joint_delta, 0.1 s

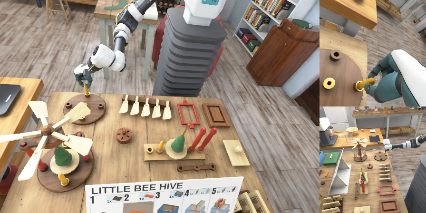R joints 0 42 83 7 -97 108, 307 -604 96, 0 0 -100, -40 -92 0, 3, tips 16 34 124, 17 59 125, 6 45 62, -10 43 56, -22 42 51. Torso joints 440. Base. Camera 976 -423 714, -64 21 -74, 13 98 17

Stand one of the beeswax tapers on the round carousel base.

R501501499502500499497t501505499i500495499m500500500r500500500l500500500 B500500500
